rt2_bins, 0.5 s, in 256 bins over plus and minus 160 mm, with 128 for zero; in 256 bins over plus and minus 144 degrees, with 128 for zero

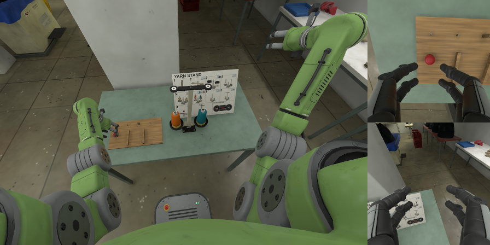R 623 -469 530, 83 -18 -53, -21 -98 1, 71, tips 19 -43 146, 18 44 146, -18 44 147, -18 -44 147. L 555 383 76, 1 -1 -100, 1 -100 1, 44, tips 18 30 146, 18 -30 147, -18 -30 147, -18 30 146. Base. Camera 103 -8 836, 53 -7 -85, -12 -99 0

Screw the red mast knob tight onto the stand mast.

0 128 128 128 128 128 128 111 128 128 128 128 128 128 128 128 128 128 128 128 128 128 127 128 128 128 166 128 128 128 128 128 128 128 128 128 128 128 128 128 128 128
